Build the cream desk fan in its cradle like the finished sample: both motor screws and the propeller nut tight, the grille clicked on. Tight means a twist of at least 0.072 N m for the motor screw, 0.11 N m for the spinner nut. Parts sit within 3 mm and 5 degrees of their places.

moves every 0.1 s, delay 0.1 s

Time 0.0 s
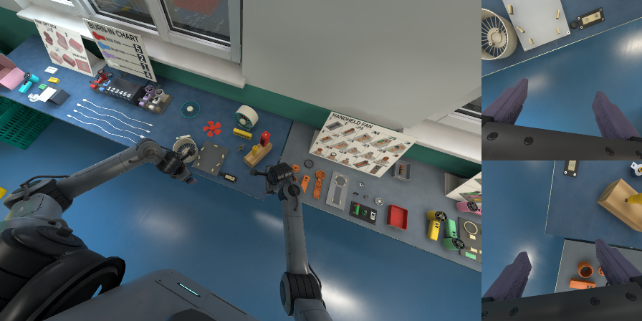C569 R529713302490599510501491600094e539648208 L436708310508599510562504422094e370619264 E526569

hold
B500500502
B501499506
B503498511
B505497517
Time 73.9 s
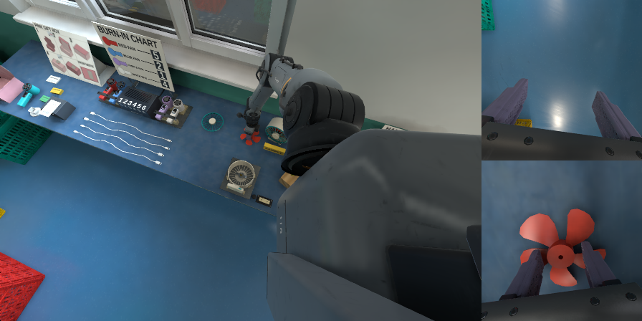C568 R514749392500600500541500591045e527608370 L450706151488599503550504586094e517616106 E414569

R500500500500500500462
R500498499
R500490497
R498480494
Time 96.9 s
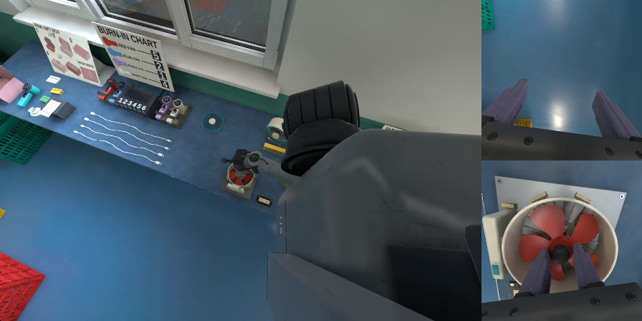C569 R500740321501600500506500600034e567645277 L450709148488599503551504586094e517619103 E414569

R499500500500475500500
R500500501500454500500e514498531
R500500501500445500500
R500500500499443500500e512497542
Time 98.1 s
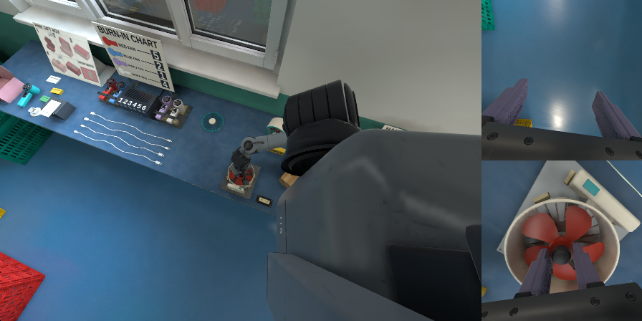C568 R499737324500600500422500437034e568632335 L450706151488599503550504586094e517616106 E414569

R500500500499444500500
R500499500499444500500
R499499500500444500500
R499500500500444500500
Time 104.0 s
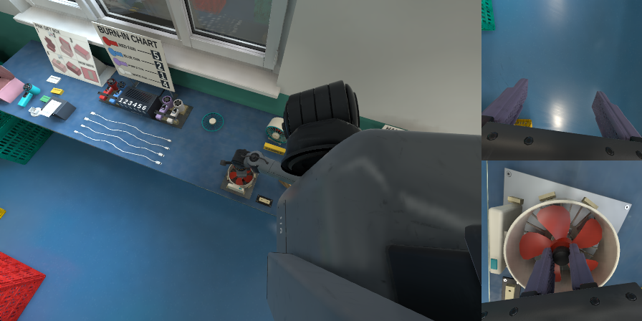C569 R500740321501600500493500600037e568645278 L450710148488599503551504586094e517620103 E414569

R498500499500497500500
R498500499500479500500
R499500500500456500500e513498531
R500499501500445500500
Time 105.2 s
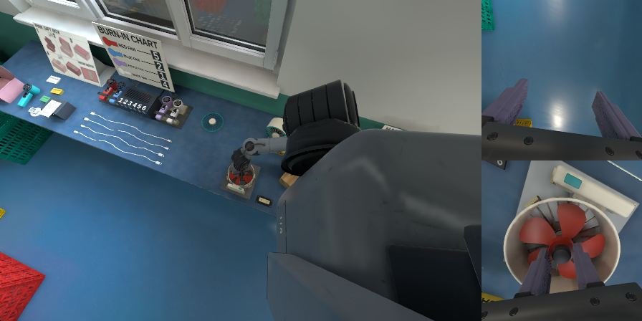C569 R500740321501600500410501456034e571637328 L450710148488599503551503586094e517620103 E414569

R499500500499444500500
R500500501499444500500
R500500499499444500500
R500500499500445500500
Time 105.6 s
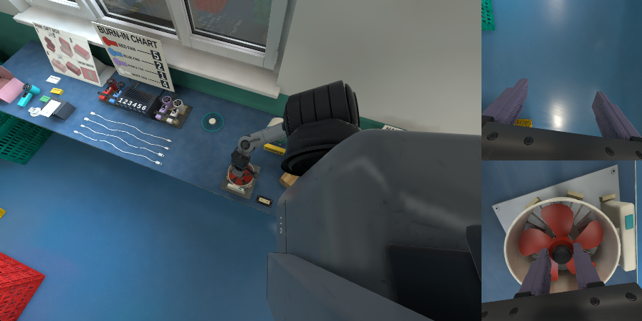C568 R499737324500600500476500403034e560626349 L450706151487599503550504586094e517616106 E414569

R500499500500444500500
R500499500499444500500
R500500500499444500500
R500500500500444500500
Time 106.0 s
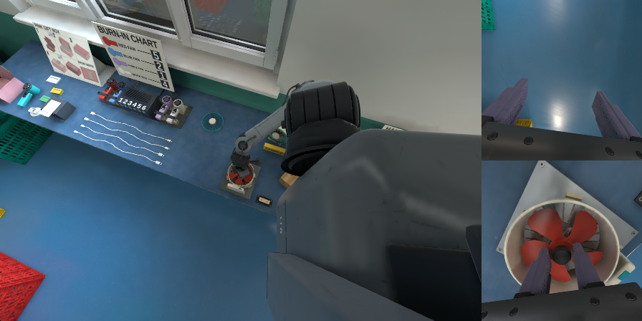C568 R499737324500600500558500419034e550620359 L450706151487599503550504586094e517616106 E414569

R500500500500444500500
R500500500500444500500
R500500500500444500500
R500500500499444500500
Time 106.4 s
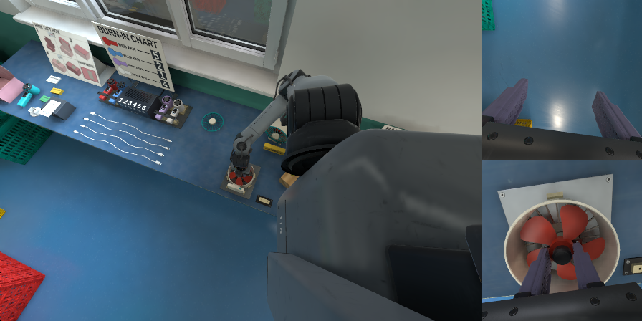C568 R499737324500600500600500491034e542616364 L450706151487599503550504586094e517616106 E414569

R500500500499445500500
R500500501500463500500
R500500500500486500500
hold
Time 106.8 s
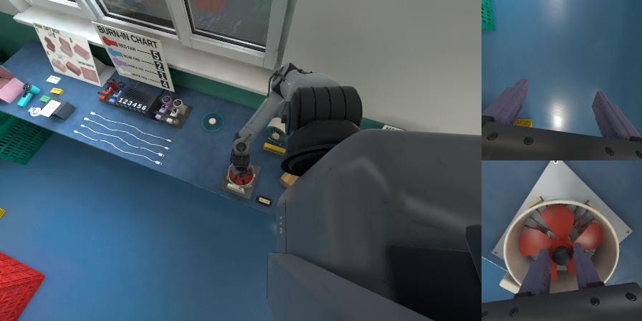C568 R499737324501600500585500553034e538614366 L450706151487599503550504586094e517616106 E414569

R499500500500500500500
R499500500500500500466
hold
hold
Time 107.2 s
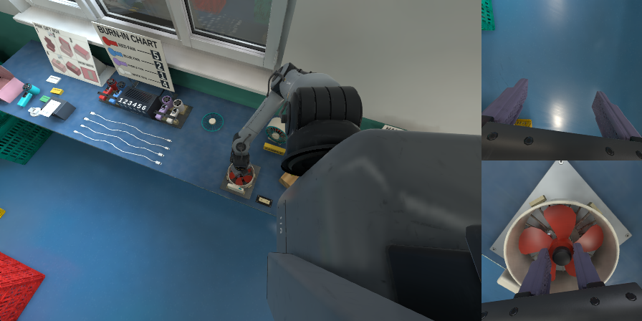C568 R498737324501600500584500554034e538614366 L450706151487599503550504586094e517616106 E414569

hold
hold
hold
R500500500500502500500
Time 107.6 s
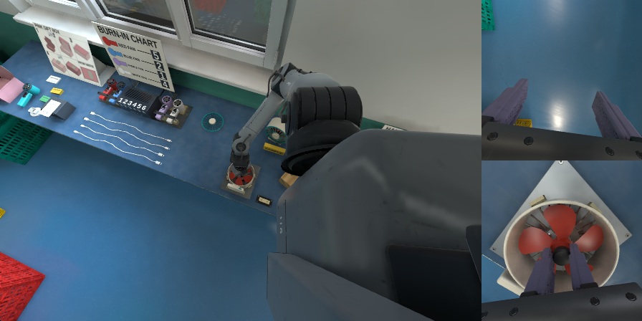C568 R499737324501600500584500554024e538614366 L450706151488599503550504586094e517616106 E414569

R500500500500519500500
R500500500500541500500
R500500500500552500500
R500500500501554500500
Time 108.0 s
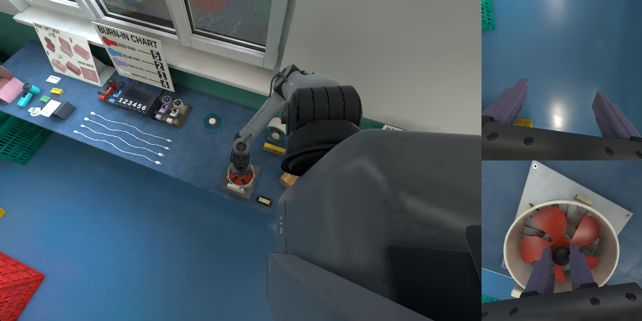C568 R498737324500600500600500506024e541616364 L450706151488599503550504586094e517616106 E414569

R500500500501555500500
R500500500500555500500
R500500500500555500500
R500500500500555500500
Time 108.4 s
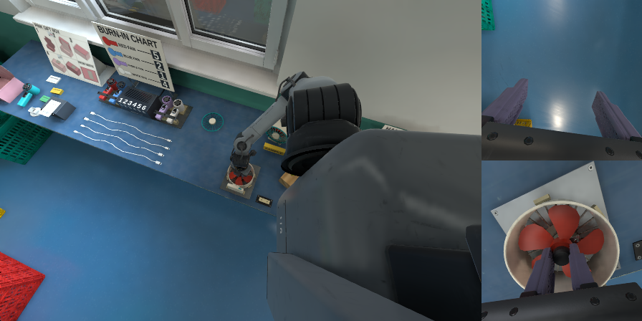C568 R499737324501600500571500429024e549620360 L450706151488599503550504586094e517616106 E414569

R500500500500555500500
R499500500500554500500
R499500500500555500500
R499500500501555500500
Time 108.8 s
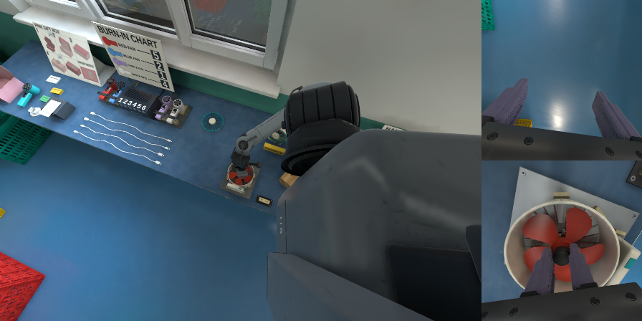C568 R499737324501600499495500400024e558625351 L450706151488599503550504586094e517616106 E414569

R499500500501555500500
R499500501500555500500
R499500501501554500500
R499500501501554500500
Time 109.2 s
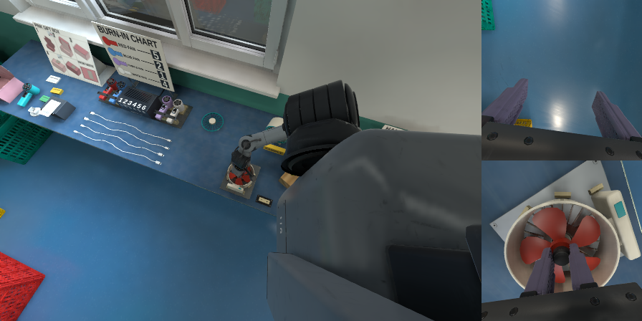C568 R499737324500600500422500437024e568632335 L450706151488599503550504586094e517616106 E414569

R499500501501554500500
R500500501501554500500
R500500502500555500500e505512451
R500500502500555499500
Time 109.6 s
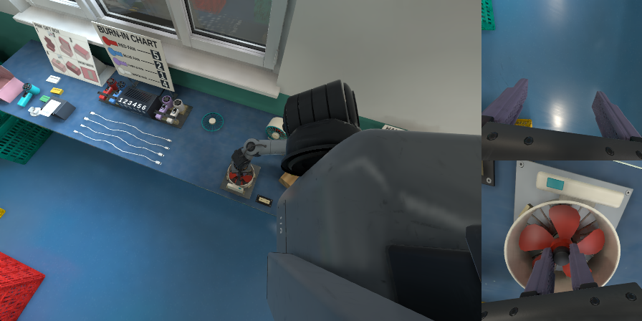C568 R498737324500600500401500516024e573638314 L450706151487599503550504586094e517616106 E414569

R500500502501554499500
R500500502501554499500e494506455
R501500502500554500500
R501500501500553500500
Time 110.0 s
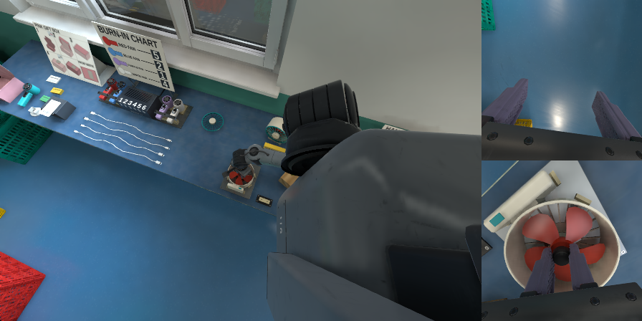C568 R498737324500600500446500584024e571641293 L450706151487599503550504586094e517616106 E414569

R501500501500536500500e492501476
R501500501500513500500
hold
hold
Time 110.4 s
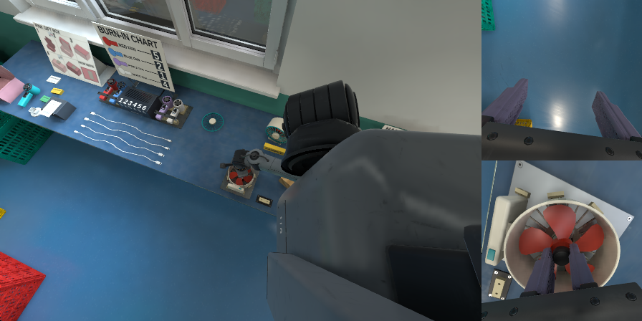C569 R499741321500600500477500597024e569645283 L450710148487599503551504586094e517620103 E414569

R501500501500500500500
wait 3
R501500501500499500514
R501500501500499500509
hold
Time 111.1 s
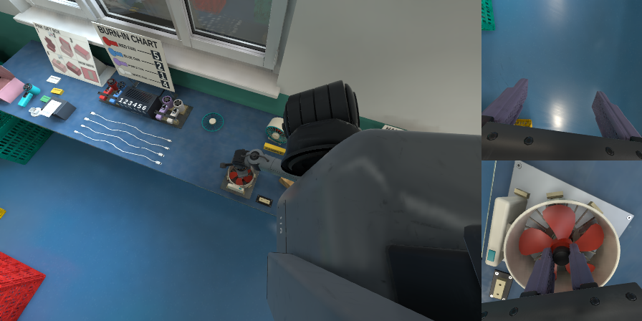C569 R499741321500600500478500598024e569645282 L450710148487599503551504586094e517620103 E414569

hold
R499500499500498500500
R498500499500483500500
R499500500500462500500
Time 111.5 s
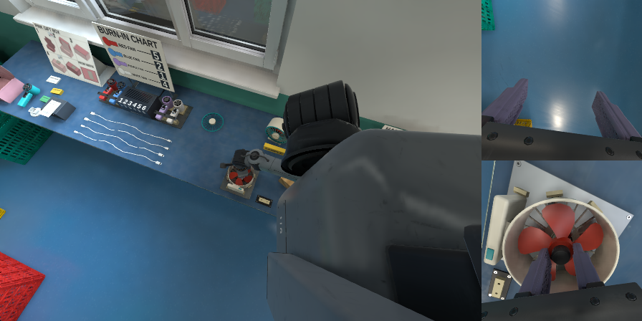C569 R499741321500600500468500595033e570645284 L450710148487599503551504586094e517620103 E414569

R500500501500449500500e511496541
R500500500500445500500
R500500500499445500500e505494548
R500500499499445500500
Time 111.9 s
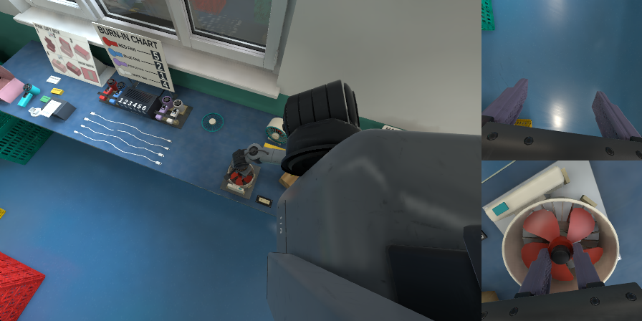C569 R499741321501600500409500542033e574642304 L450710148488599503551503586094e517620103 E414569

R500499500499446500500
R500500500499446500500e492488550
R499500499499446500500
R500500500499446500500
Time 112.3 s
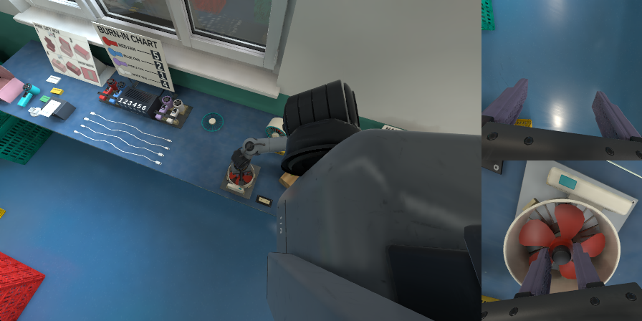C569 R500741321500600500408501461033e571637326 L450710148488599503551504586094e517620103 E414569

R500500500499446500500
R500500500499446500500
R499500500500446500500
R499500500500446500500
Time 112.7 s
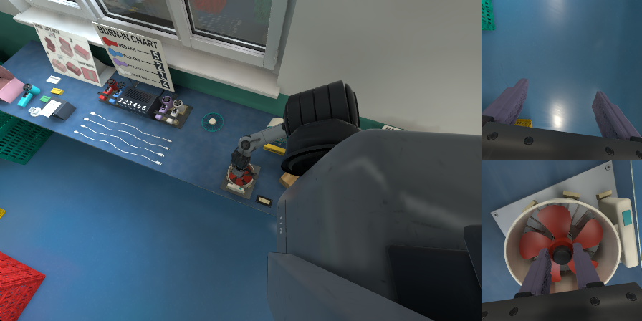C569 R500741321500600500467500405033e563631343 L450710148488599503551504586094e517620103 E414569

R500500499499446499500
R500500500499446499500
R500500500499446500500
R500499500499446500500
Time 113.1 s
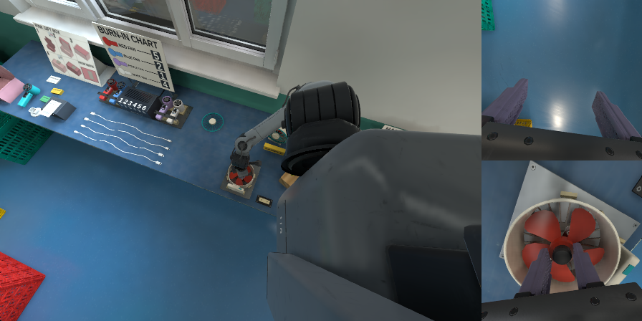C569 R500741321501600500548499412033e553625354 L450710148487599503551504586094e517620103 E414569

R500499500500446500500
R500500500500446500500
R500500499499446500500
R500500500499446500500
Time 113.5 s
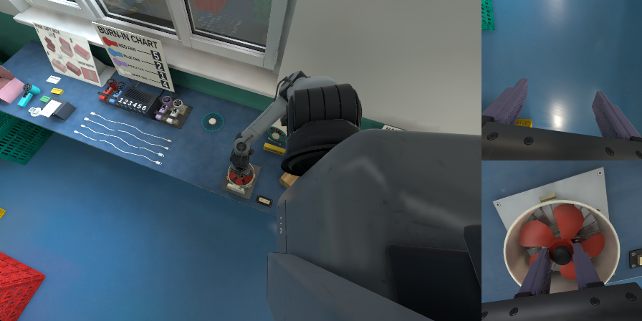C569 R500741321501600500597499476033e544621359 L450710148488599503551504586094e517620103 E414569

R500500500499445500500
R500500500500446500500
R500500500500460500500
R500500500500482500500
